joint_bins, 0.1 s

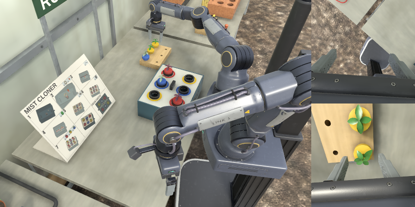R joints 58 69 55 27 -66 82 -110, 481 -675 93, 0 0 -100, 96 -26 0, 63. L joints 4 -4 -19 106 -21 71 4, 320 399 325, 0 0 -100, 35 -94 0, 110. Torso joints 583. Base. Camera 312 792 1025, 7 -69 -72, -99 -13 3

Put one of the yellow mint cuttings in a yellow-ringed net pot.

128 132 127 126 128 125 127 145 128 128 128 128 128 128 128 255 128 128 128 128
